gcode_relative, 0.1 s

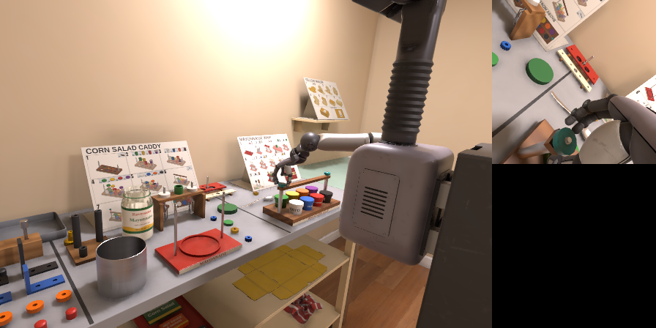R 510 -250 1003, -1 1 -100, 100 3 -1, 38, tips 12 14 105, 20 64 105, 5 64 105, -8 34 52. Base. Camera -129 590 1317, 69 -69 -23, -69 -72 6

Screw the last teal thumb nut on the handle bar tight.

G91 G1 X-0.4 Y-0.2 Z0.4 A0.0 B-0.3 C10.0 S38.1
